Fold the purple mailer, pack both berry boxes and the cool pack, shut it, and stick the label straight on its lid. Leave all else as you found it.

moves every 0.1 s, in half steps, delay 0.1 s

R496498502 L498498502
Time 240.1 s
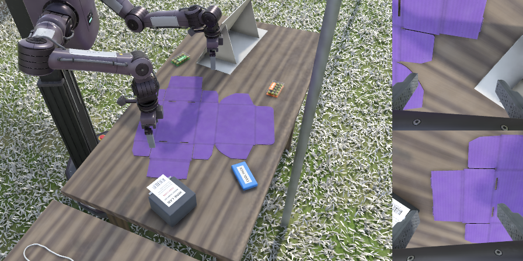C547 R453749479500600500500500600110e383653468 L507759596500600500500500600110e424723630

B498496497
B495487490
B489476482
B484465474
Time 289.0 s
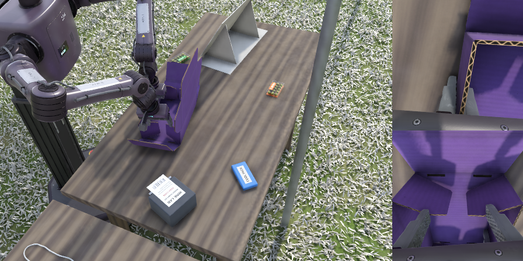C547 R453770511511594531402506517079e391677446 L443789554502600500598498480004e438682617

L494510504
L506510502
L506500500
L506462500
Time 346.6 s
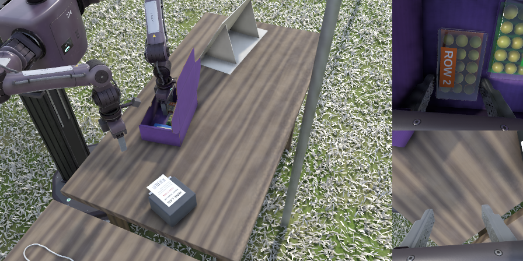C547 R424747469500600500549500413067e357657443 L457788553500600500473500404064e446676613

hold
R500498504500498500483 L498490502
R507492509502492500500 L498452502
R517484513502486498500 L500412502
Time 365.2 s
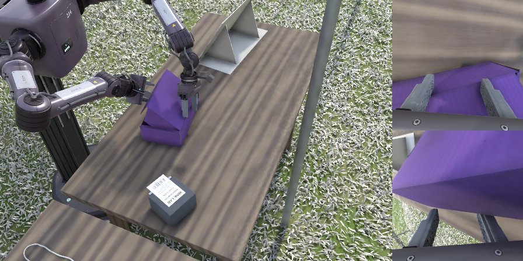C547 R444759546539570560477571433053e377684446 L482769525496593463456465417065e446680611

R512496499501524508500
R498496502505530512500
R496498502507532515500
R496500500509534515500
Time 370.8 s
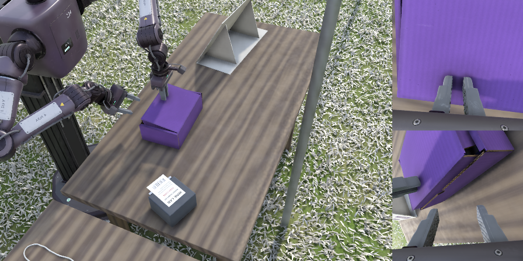C547 R427762531559570539444571458053e336720446 L456763543500600500469500405014e444665610

Re481550539
R500498502e481554543
Re483556549
Re482556555
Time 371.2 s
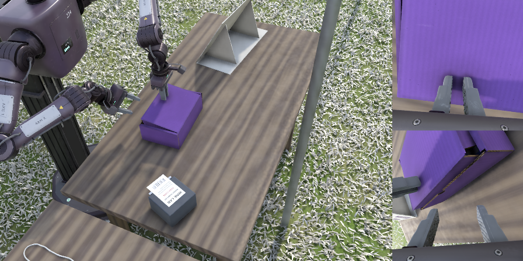C547 R427762531559570539444571458053e331730454 L456763543500600500469500405014e444665610

Re484556561
Re487554567
Re491552572
Re497548576
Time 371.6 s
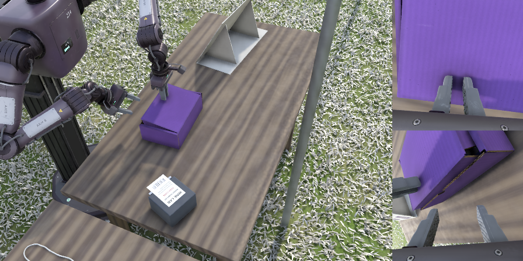C547 R427762531560570539444571458053e326742467 L456763543500600500469500405014e444665610

R499496490500504498482e483536571 L498504502
R493488455503516490500e434506550 L496516504
R489480423505524482500e395480537 L494526504
R488476409508528478500e393470543
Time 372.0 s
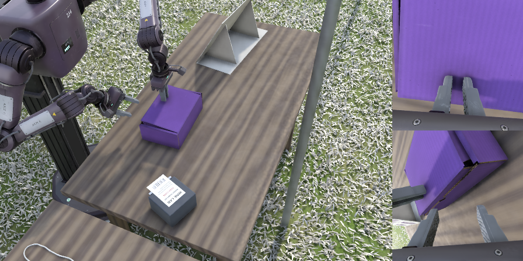C547 R427761524566566536444575464053e318749482 L456766543500600500469500405014e444665610

R490476407508530478500e410472560 L496504502
R490476409506530478500e439492598
R492476407506530478500e463500604
R500480408505530480500e481500573
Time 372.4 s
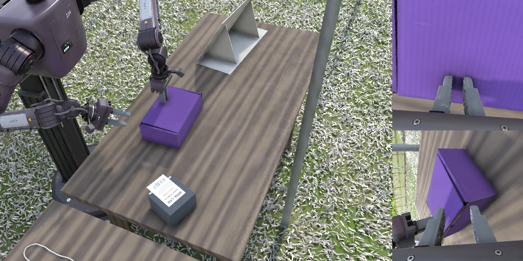C547 R424756502582553522451585480035e298744496 L456767543500600500469500405014e444667610

R510484408505530480500e499504546 L500500502
R522488409508530478500e516514533
R532490410508528478500e530522526
R536492410506528478500e535524512
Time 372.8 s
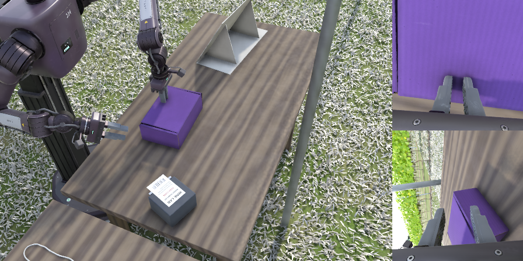C547 R427753482592538505462592494035e297744509 L456767543500600500469500405014e444667610

R534494410505530480500e534522504
R532494410507530480500
R532492410508530478500
R532492410508530478500
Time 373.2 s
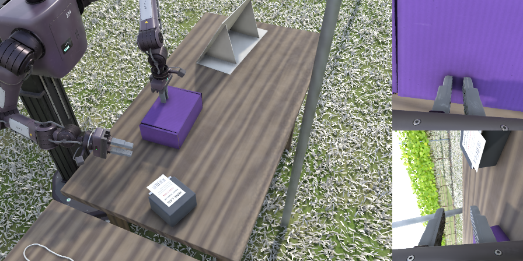C547 R435752460596524486477597506035e305750511 L456767543500600500469500405014e444667610

R527492424505526482500
R515494461
R505496492500504498500
hold
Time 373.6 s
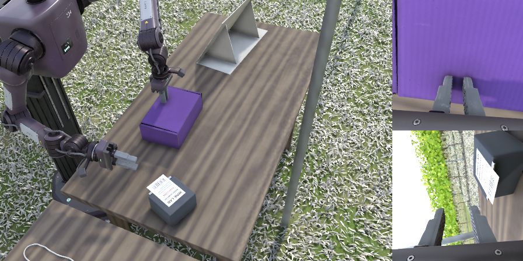C547 R440751447595515472488599512035e314754511 L456767543500600500469500405014e444667610

R498498504
hold
hold
R504518498500490498500 L502502500500502500500
R513544491502478498500 L506508498500506500500
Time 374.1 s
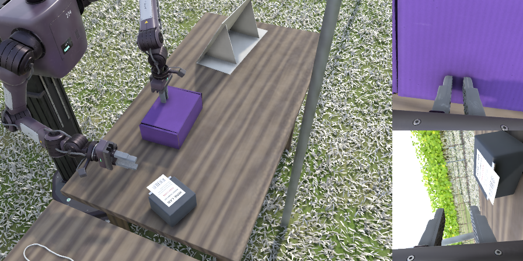C547 R440751447595515472488599512035e314754512 L456767543500600500469500405014e444667610

R517556485504472498500 L510512495500510500500
R517558483504470498500 L512512495500510500500
R521556487502474498500 L508508497500506498500
R527550492502480498500
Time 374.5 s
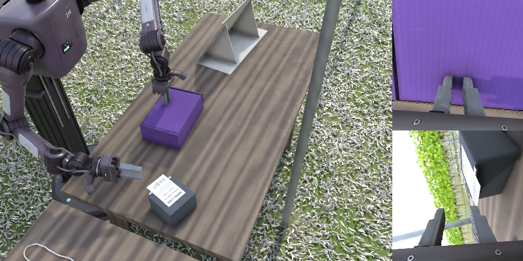C547 R444762444599513491488599512035e316753498 L458769542499600500463500407014e444668608

R532532498502488498500e541502465 L506482504
R536512502500494500485e539506483 L512454507
R528498504e529504490 L513434509
R516496503 L513430509
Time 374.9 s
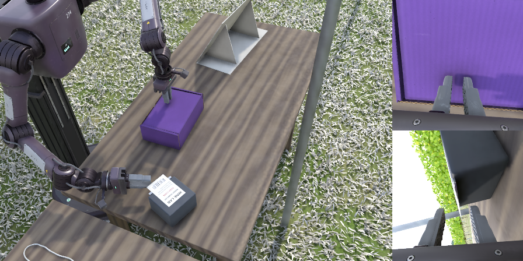C547 R450770442599512502488599512035e324754489 L459766542500600501462501407014e443665609

R506496502 L508450507
L502478502
hold
R500498502500500500480
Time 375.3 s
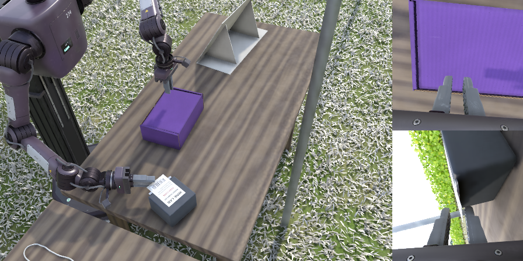C547 R453770443599512502487599512020e326754489 L462754543500600500462500407014e442660610

hold
L498500504
hold
hold
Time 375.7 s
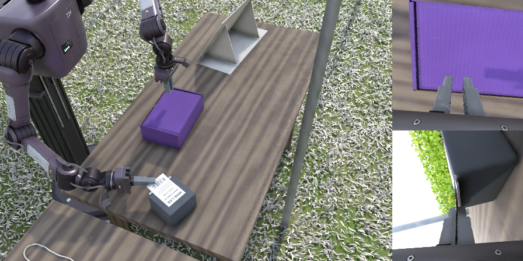C547 R454770442599512502488599512000e326754489 L462754543500600501462501407014e442660610

hold
R494490506 L504498502498484500485
R489478511 L510496501498468500500
R481446519 L512496503498464500500
R478418525 L510496503500464500500
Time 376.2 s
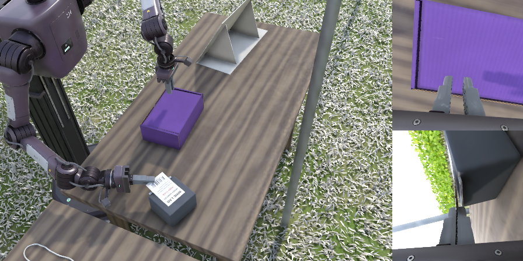C547 R453768443599512502487598512000e325754489 L463754543500600500474500403009e442661611

R480414535 L512496501500464500500
R483424547500498498500 L512498501498464500500e501504492
R491452572498492498500 L512498501498464500500e497492490
R499480594496488496500 L512496501500464500500e495490488
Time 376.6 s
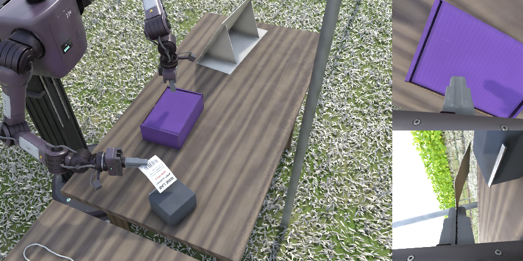C547 R449751451599512502488599512000e319753492 L466754542500600499502499400000e443662610

R503492602498488496500 L512496501500464498500
R503494602498488496500e493506540 L512496501498464498500
R503494602496488496500e495504540 L512496503498464500500
R503494602498486496500e494502536 L512496503500464500500
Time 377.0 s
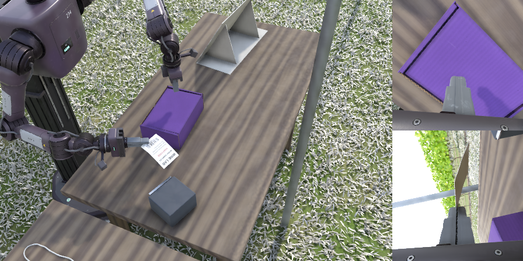C547 R449748472599510511489599509000e316754501 L469753542501600499530499404000e443662609

R501496602498486496500e494500534 L510498501500464500500e497498488
R501496602498488496500 L510498499500464500500e495492488
R501496602498488496500 L512496501498464498500
R501494602496488496500 L512496503498464498500
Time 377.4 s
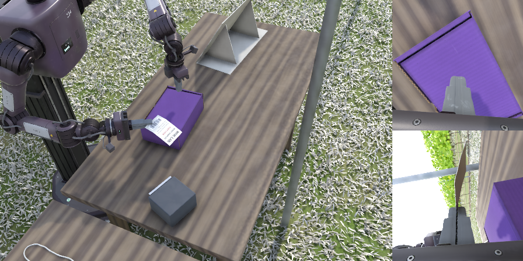C547 R450747495598507520491599507000e314754510 L472753542501600499555499417000e442662608

R501496600496488498500 L512496503500464500500
R501496600498486498500e502498530 L512498501500464500500e499502486
R501496600498486496500e506498534 L512498499498464500500e497494488
R501500596498488496500e506500530 L512496499498464500500e497498490
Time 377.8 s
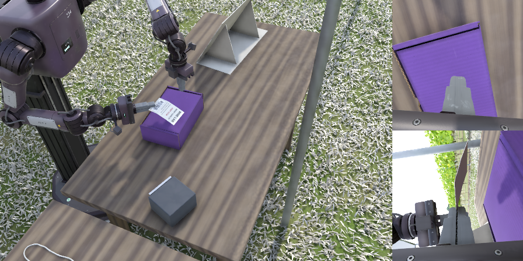C547 R451747514596506528493600504000e312753517 L475753542502600499574498433000e442663607

R511520577500490502500 L510496501500464500500
R520538552503492508500 L510496503500466500500
R514530525 L506498500500480500500
L500498500500494500500
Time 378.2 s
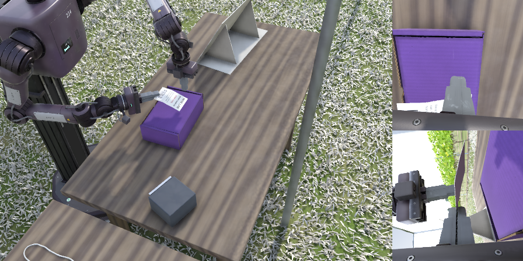C547 R454751534593507537491600504000e315754522 L478752542502600499591498459000e442663606

hold
hold
hold
hold
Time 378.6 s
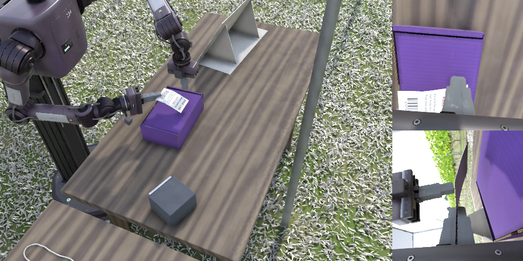C547 R454752535593507537491599504000e315754522 L478752542502600499592498462000e442663605

L498500500
L498500498
hold
R498498502
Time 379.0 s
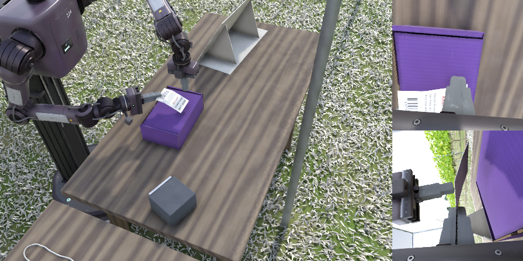C547 R454752535593507537491599504000e315754522 L479752541502600499592498461000e442663605

hold
hold
R502520500502500506500 L491506485
R504540500503500510500 L484514467
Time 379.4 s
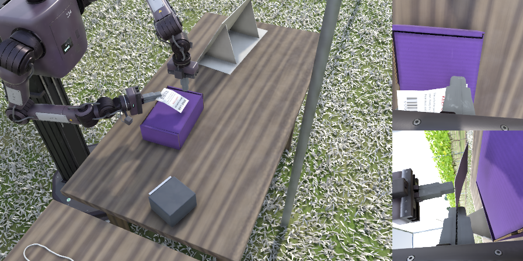C547 R454753535593508537490599504000e315754522 L479752541502600499592498462000e442663605

R500538500503500510500 L481516461
R494528502503500508500 L481518461
R492524503504500506500 L481526461500498498500
R492524503502500504500 L482536465
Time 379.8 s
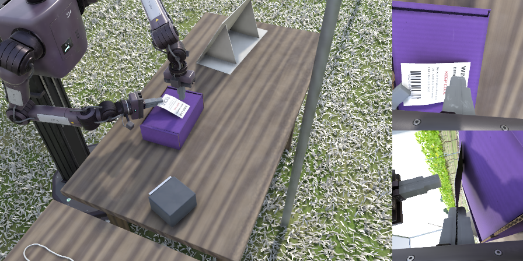C547 R455761535592514537483598507000e316754521 L475757532502600499592498462000e441666598

R496514504 L489542479
L494542494
L498530502
L500520504
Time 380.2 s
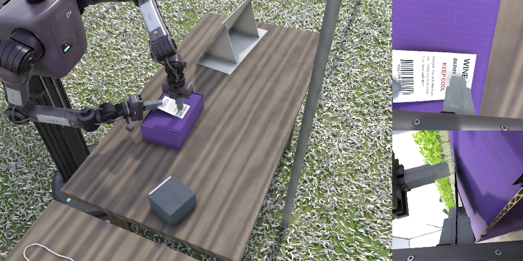C547 R454764535592515538481598508000e315754521 L473766528502600500593498462000e440672592

L498514502
L496514502
R498500500 L498508502
Re506502504
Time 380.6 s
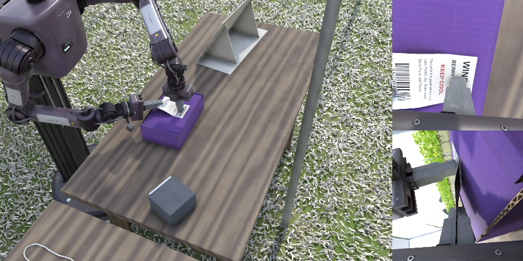C547 R454763535592515538481598508000e315754521 L473768528503600499593497462000e441674592

hold
hold
hold
hold
R498496500500500500517
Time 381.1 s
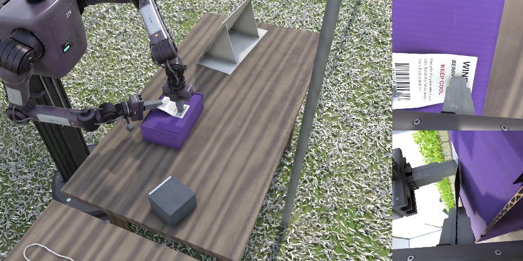C547 R454764535592515538481598508000e316754522 L473768528503600499593497462000e440675592

hold
hold
R496498500
R484498495
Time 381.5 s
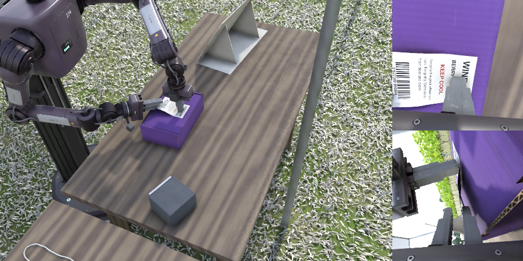C547 R454763535591515538481598508017e316754522 L473768528503600499593497462000e440675592

R469498488 L498504502
R457498483 L500492502
R453498481 L496480504
R449492478 L473482512
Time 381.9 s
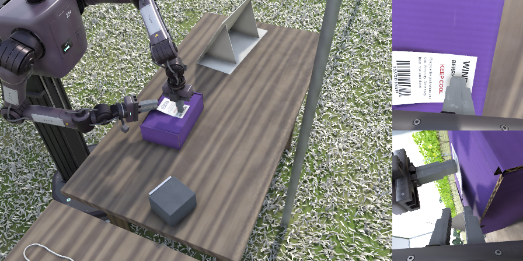C547 R448763533592515537481598508017e310752521 L473768528503600499593497462000e440674592

R450484474e463480491 L455496519
R458478467e473484488 L467514516
R467476462500500500540 L489522507
R471478458500500500540 L500502502
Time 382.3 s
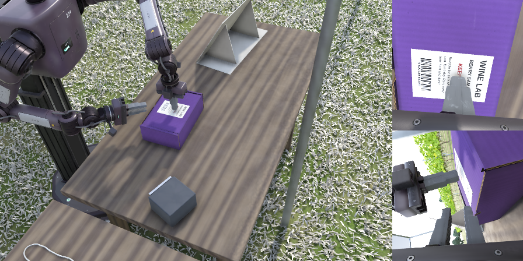C547 R438760526592515537481598508017e301747519 L467767530503600499593497462000e442673597

R471476456500500500540 L496478502e498482502
R469476456500498500540 L473482510
R467474458500500500540 L454496521
R467476460500500500540 L465514518
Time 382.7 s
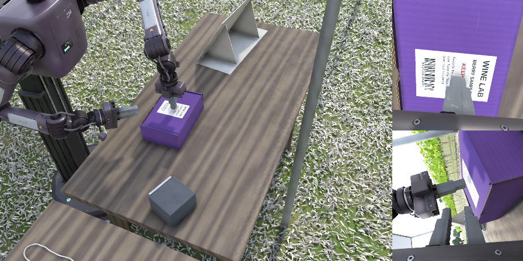C547 R431755516591515538481598508017e296744513 L465766531503600499593497462000e442671598

R473478462500500500540 L487522509
R486486475500500500540 L500502502
R494494494500500498540 L496478502
R498498502500500498531 L475482512
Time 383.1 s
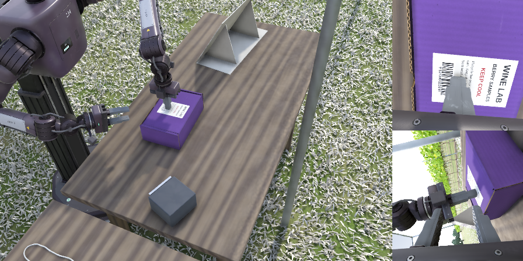C547 R426751508591515538480598508049e292741509 L460768533503600499593497462000e443672601

L454496521
L465514518
L487526507
L500520500
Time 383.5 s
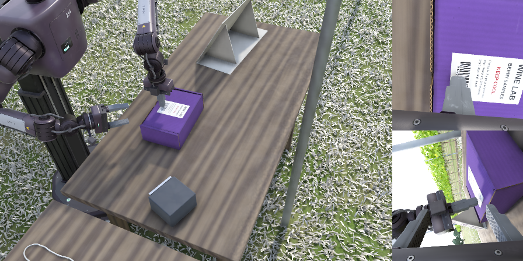C547 R425750508591514538481598508080e292740509 L454767536503600499593497462000e444672605

hold
R500500502 L500508500
hold
hold
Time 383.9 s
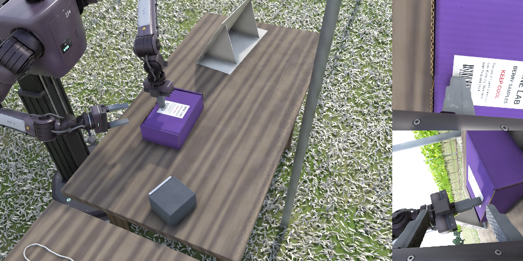C547 R426751508591514538481598508080e292741509 L454769536503600499593497462000e444673604

hold
R500500500
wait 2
L502466502e497476508
L503426508500500500540e491444513
L510418531500500500540e494444536
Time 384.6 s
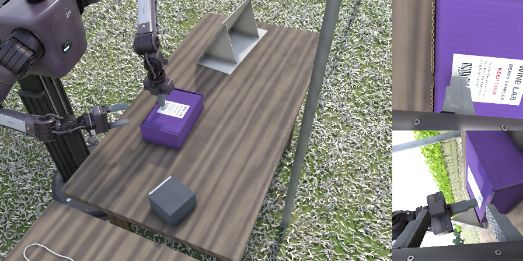C547 R426751508591514538481598508080e292741509 L454764536503600499593497462000e444671605

L518434559500500500540e492444556
L529454578498500500540e491450568
R500498504 L534470589500500500540e493470576
L536478591500500500540e491480574
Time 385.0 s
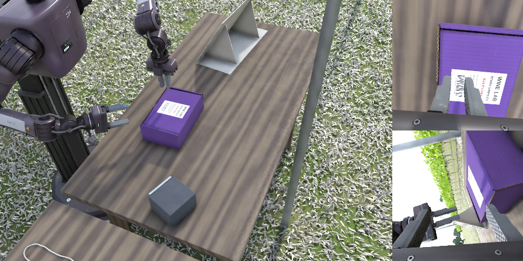C547 R426751508591514538481598508080e292741509 L459751549503600499593497462025e442658616

L534476589500500500540e489486571
L532474586500500500540e485488569
L530478582502500500540e486496559
L519486549502500500535e492498534
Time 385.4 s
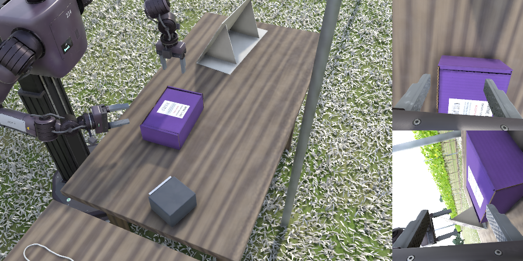C547 R426751508591514538481598508080e292741509 L467746569503600499593497462082e439654634

L505496516
hold
L498500498500500500500
L498498500
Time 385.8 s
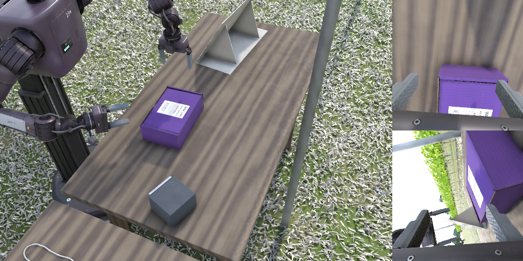C547 R426751508591515538481598508080e292741509 L469745573503600499593497462110e438654638

hold
hold
hold
hold
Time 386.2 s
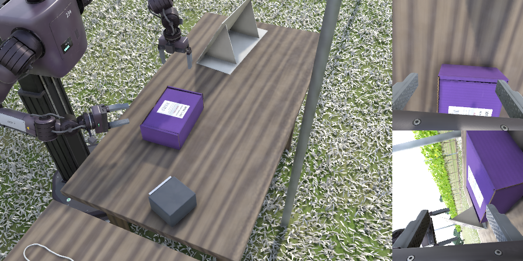C547 R426751508591514538481598508080e292741509 L469745573502600499593497462110e438654638

hold
hold
hold
hold
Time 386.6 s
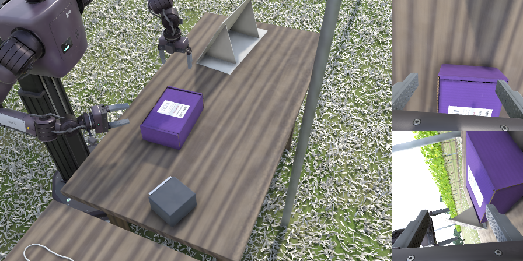C547 R426751508591514538481598508080e292741509 L469745573502600499593497462110e438654638

hold
hold
hold
hold
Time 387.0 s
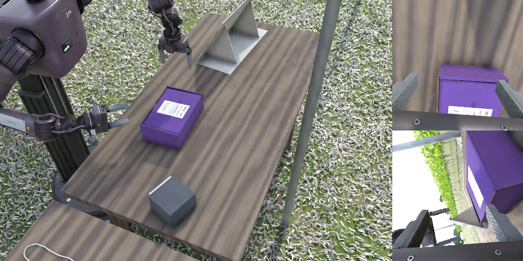C547 R426751508591514538481598508080e292741509 L469745573502600499593497462110e438654638

done
